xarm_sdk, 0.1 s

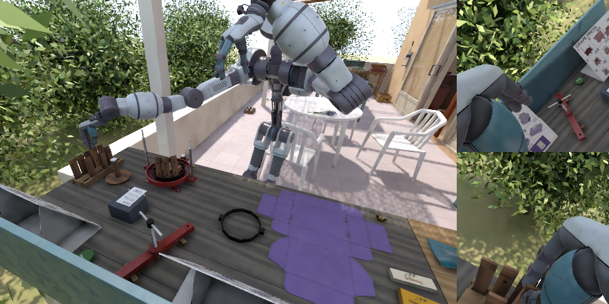R 1007 -500 205, 17 -3 -99, 38 -92 9, 3, tips 21 45 153, 30 68 154, 6 70 154. L 694 201 635, 0 0 -100, -100 0 0, 119, tips 21 14 152, 30 -130 154, 6 -130 154. Base. Camera 1272 682 743, -66 -56 -49, -66 75 4
right.set_servo_cartesian([1006.9, -500.0, 205.0, 174.8, -8.3, 23.3])
right.set_gripper_position(23)
right.move_thumb(21.2, 45.1, 152.5)
right.move_index(30.0, 67.6, 154.1)
right.move_middle(5.5, 69.8, 153.9)
left.set_servo_cartesian([693.6, 201.4, 634.6, 180.0, 0.1, -90.0])
left.set_gripper_position(850)
left.move_thumb(21.5, 13.6, 151.9)
left.move_index(29.9, -129.6, 153.6)
left.move_middle(5.8, -130.1, 154.5)
base.move(0.0, 0.0, 0.0)

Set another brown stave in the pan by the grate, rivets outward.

right.set_servo_cartesian([992.7, -482.0, 252.0, 175.1, -7.9, 22.8])
right.set_gripper_position(0)
right.move_thumb(23.3, 59.8, 147.7)
right.move_index(29.0, 58.2, 150.5)
right.move_middle(5.9, 65.9, 151.3)
left.set_servo_cartesian([693.0, 201.9, 634.0, 179.9, 0.1, -90.0])
base.move(0.0, 0.1, 0.0)
